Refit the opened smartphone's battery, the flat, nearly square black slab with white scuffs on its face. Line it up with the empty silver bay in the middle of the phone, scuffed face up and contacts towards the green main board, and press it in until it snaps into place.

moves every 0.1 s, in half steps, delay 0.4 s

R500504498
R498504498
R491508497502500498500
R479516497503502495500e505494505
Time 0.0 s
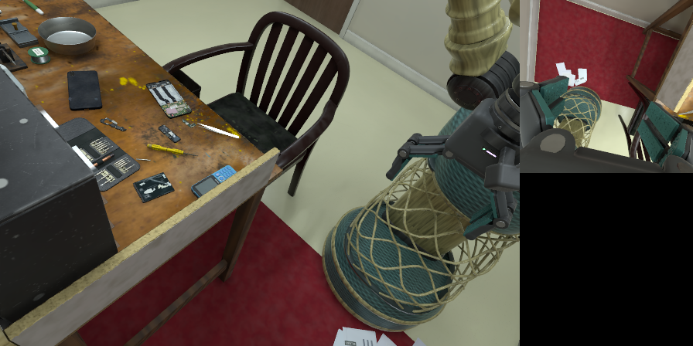C549 R579581310500600499427500568112e575500426

R465526498505502493500e508492499
R455532499505504491500e507492495
R443538501507504491500e509494490
R430544504506506489500e508494487
R416550508506506487500e507494483
R405550514504508489500e509490478
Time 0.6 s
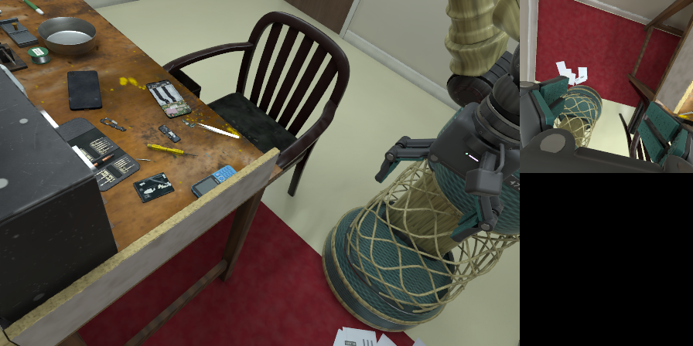C549 R575584310503600501428501569112e575500424

R396550522505510491500e510490478
R389546529503510493500e512490476
R380544536499510496500e514490475
R373538544498508498500e516490473
R371528550498508502500e516490473
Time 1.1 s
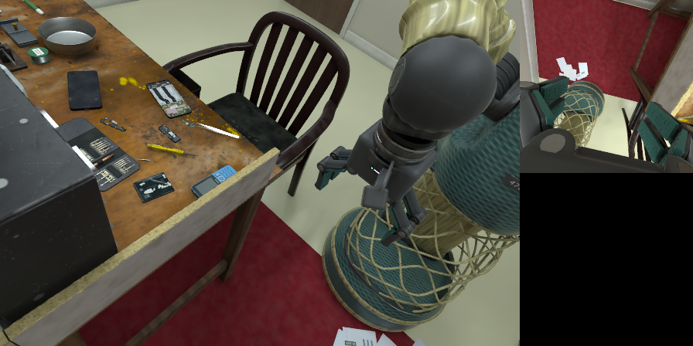C549 R554595312515599506432506573112e575500416

R373516556499508506500e516488475
R378506559497508509500e518486477
R380496561496506513500e520486476
R390488557498504514500e521486478
R402480555499502516500e519486481
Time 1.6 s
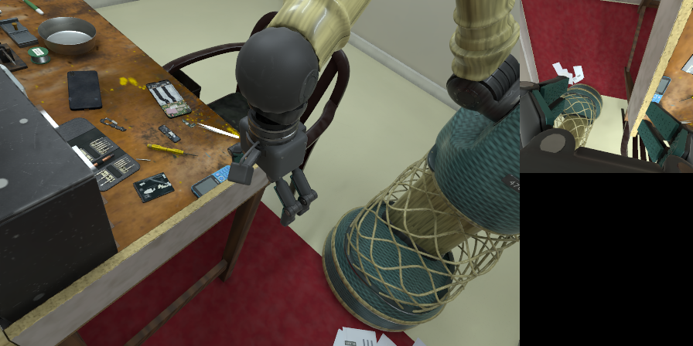C549 R521606324520598504439509579112e576501405

R413476549499500516500e519484483
R426474543500500514500e520486486
R441476534502500512500e518486489
R456480526502500510500e519486495
R470486517501500508500e518484499
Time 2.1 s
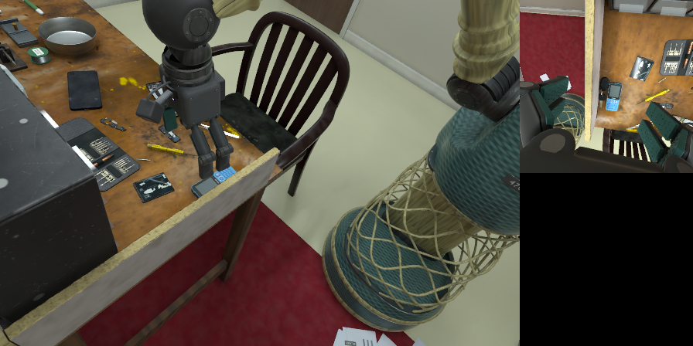C549 R490603340511599500442506581112e577501397

R485494509501500506500e515484504
hold
hold
hold
hold
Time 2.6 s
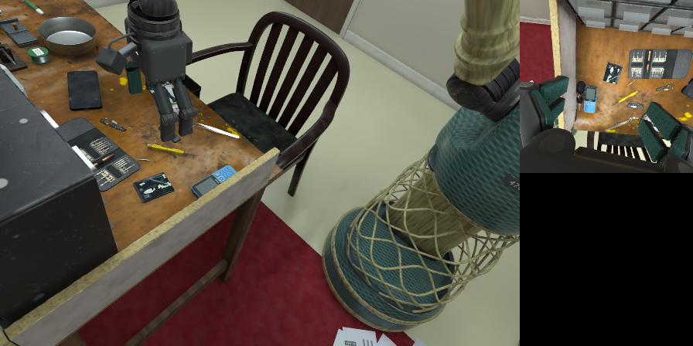C549 R476597350501600500442501581112e578502392

hold
R497506496
R497506494
hold
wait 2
R500506498
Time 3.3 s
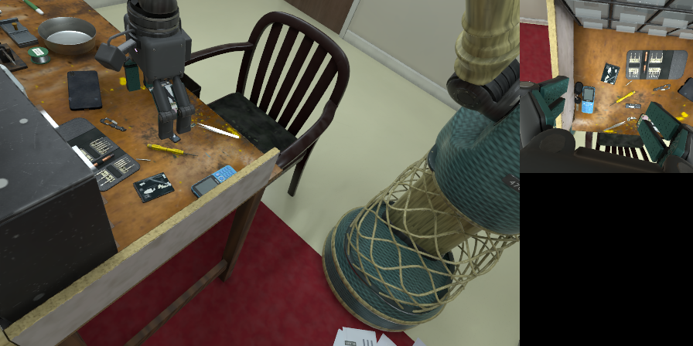C549 R475597350500600500442500581112e578501391

R500516498500500498500e510492500
R500530498501500496500e508498485
R498546498501500496500e507504470
R498560500501500494500e507510456
R498570502501502494500e505518446
R496574501501502496500e508524438
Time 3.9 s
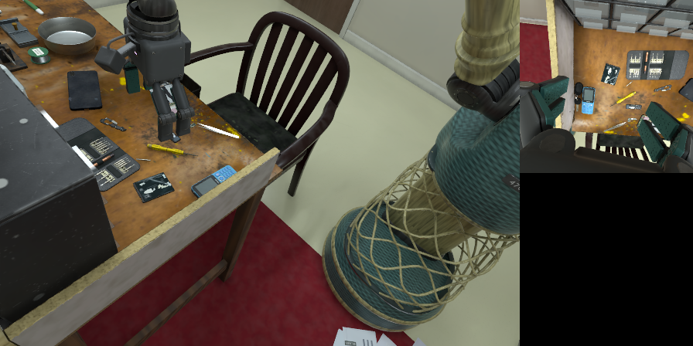C549 R475598350500600500442500581112e578502390

R496576503e508530430
R494572501e510534427
R490568502e512538429
R488562502499500504500e513538433
R488554498499500506500e514534439
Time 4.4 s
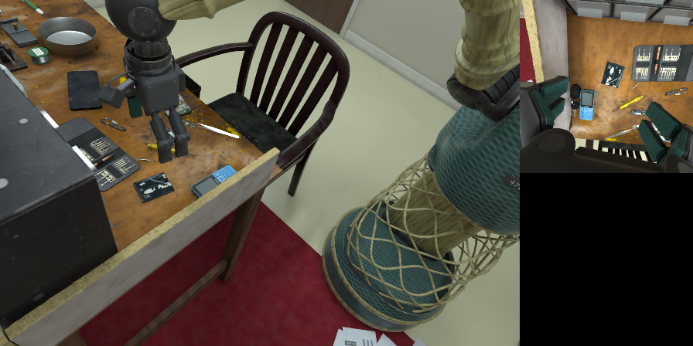C549 R475614350506600501443503582112e577510375

R489544498501500506500e515532447
R489536498501498506500e515524457
R491526497e513514471
R493516497501500504500e513502482
Re513494492
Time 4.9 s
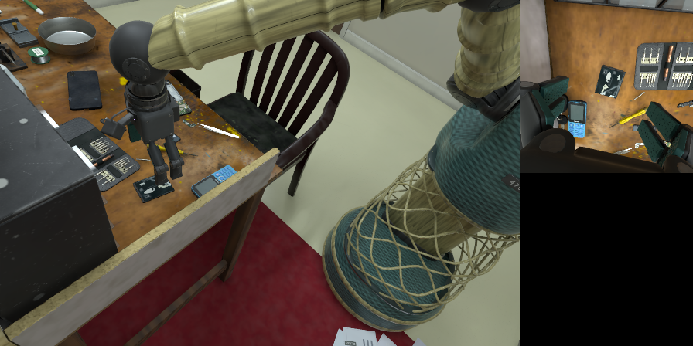C549 R472631351504600500443502582112e577524356

hold
hold
hold
R500520498500500500462
R500538498
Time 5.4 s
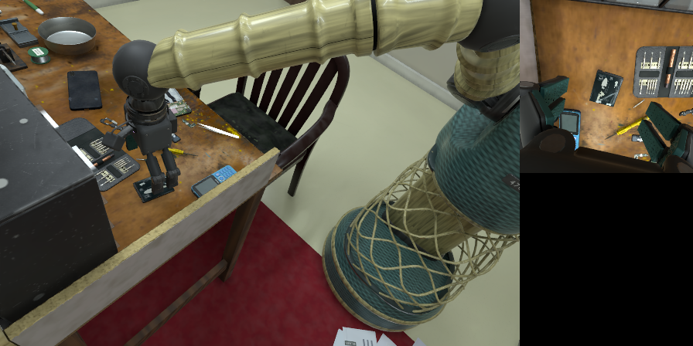C549 R471637351500600500442500582112e579531348

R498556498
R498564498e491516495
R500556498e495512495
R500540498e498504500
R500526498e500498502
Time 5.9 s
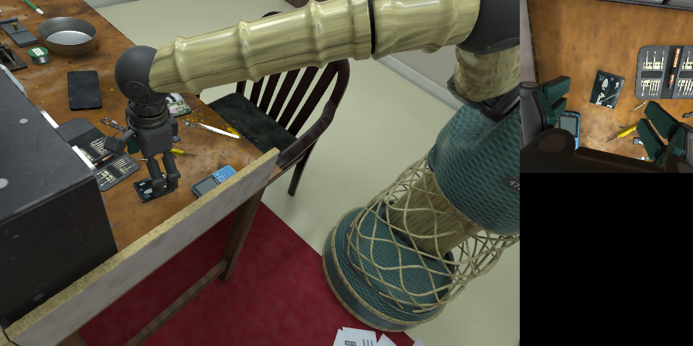C549 R471640351500600500442500582100e578532347

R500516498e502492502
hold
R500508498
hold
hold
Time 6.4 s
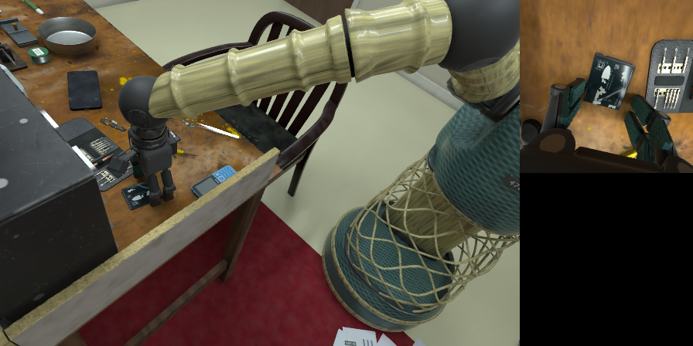C549 R471652351500600500442500582074e575539346

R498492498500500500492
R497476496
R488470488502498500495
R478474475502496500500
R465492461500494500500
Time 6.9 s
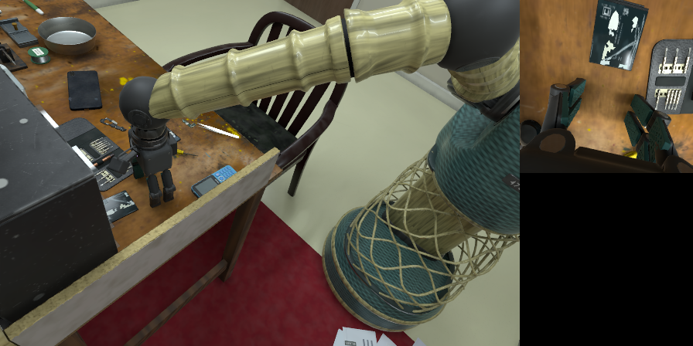C549 R471653351500600500442500582074e575539346

R456504455500492500500e484526501
R456508455500492500500e484532499
R463508460500494500500
R473504470
R480504479498498500500
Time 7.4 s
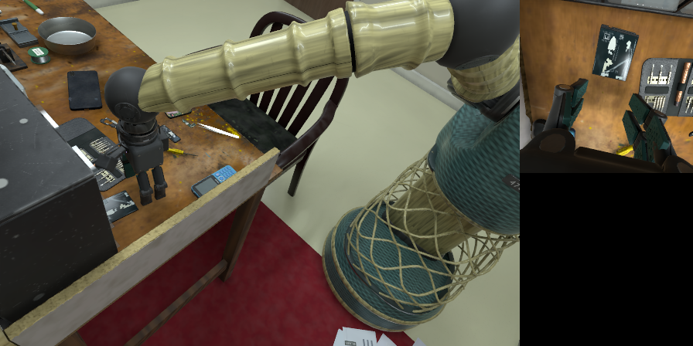C549 R466646346500600500440500580068e574539347

R490504488
R495504495
R500502498500500502500
R500502498
hold
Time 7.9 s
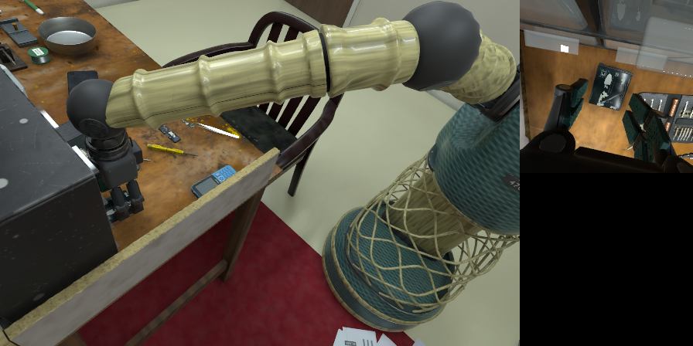C549 R458647337501600500436500577068e568549348

hold
hold
R498504498
hold
R498504498
hold
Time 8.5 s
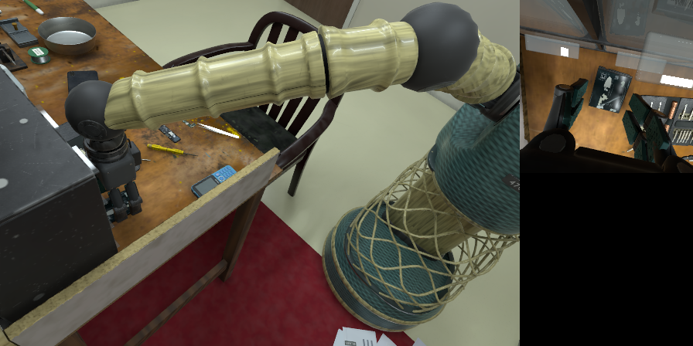C549 R457647336500600500436500577068e568549348

hold
R500512500
R500522502
R500526500
R500522498
R500518498500498500500
R500516498
hold
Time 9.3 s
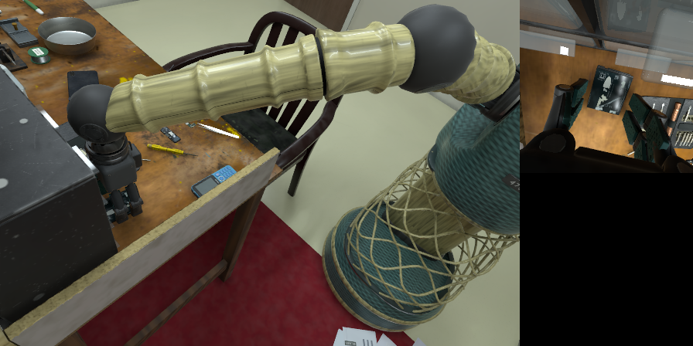C549 R457650337500600500436500577068e568550348

hold
R498510498502500500486
hold
hold
R498512498
